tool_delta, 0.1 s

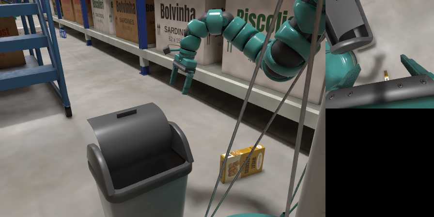R 51 376 1025, -27 96 -7, -37 -3 93, 110. Camera 955, -1 42 91, 100 4 0

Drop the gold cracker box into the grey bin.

R445503515498486499500
